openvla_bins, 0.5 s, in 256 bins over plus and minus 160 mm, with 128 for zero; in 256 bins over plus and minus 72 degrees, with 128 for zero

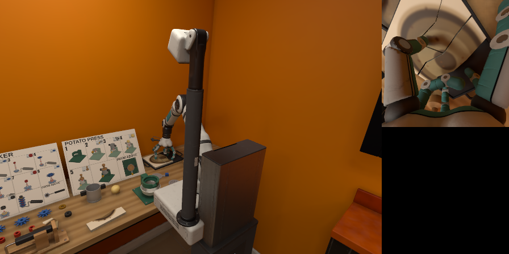R -197 217 1559, -14 96 25, 83 -2 55, 105, tips 0 -64 147, 112 -37 129, 33 45 148, -36 49 148, 20 7 93. Base. Camera 767, 5 -94 -34

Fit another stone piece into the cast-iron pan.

118 130 122 127 136 131 191 128 128 128 128 128 128 133 134 127 128 129 128 128 128 128 128 128 128
